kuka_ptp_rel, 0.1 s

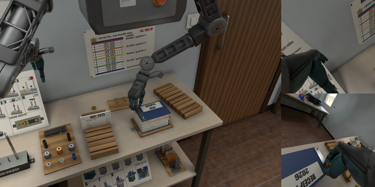R joints 11 40 -86 102 53 -41 -67, 83 -56 113, 0 0 -100, -53 85 0, 16, tips 16 32 123, 23 61 125, 6 66 126, -10 41 58. L joints -54 35 13 134 18 -45 22, 283 348 295, 0 0 -100, -100 0 0, 96, tips 15 12 123, 21 -106 124, 4 -106 125, -13 -107 122. Torso joints 681. Base. Camera -777 295 915, 73 -31 -61, -39 -92 0

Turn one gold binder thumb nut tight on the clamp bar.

R: PTP_REL {A1 -7.01, A2 0.23, A3 5.85, A4 1.07, A5 -9.31, A6 3.29, A7 10.60}
R: GRIP(1.7)
R: SET_middle({middle_x 0.0, middle_y 1.2, middle_z 0.2})
R: SET_ring({ring_x 0.0, ring_y 0.8, ring_z -1.7})
